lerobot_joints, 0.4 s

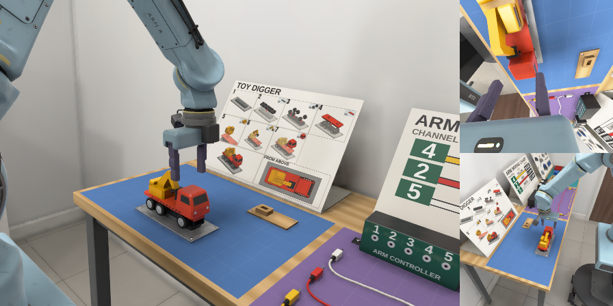R joints -37 35 -30 113 9 44 74, 509 98 127, 0 -7 -100, 100 -2 0, 59. Torso joints 505. Camera 27 -361 372, 75 59 -30, 64 -77 7
{"j1.pos": -36.6, "j2.pos": 35.0, "j3.pos": -30.3, "j4.pos": 113.3, "j5.pos": 9.2, "j6.pos": 44.4, "j7.pos": 74.1, "grip.pos": 82, "t1.pos": 504.7}

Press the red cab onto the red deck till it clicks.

{"j1.pos": -37.7, "j2.pos": 30.0, "j3.pos": -30.5, "j4.pos": 110.6, "j5.pos": 6.7, "j6.pos": 52.1, "j7.pos": 73.6, "grip.pos": 100, "t1.pos": 504.6}
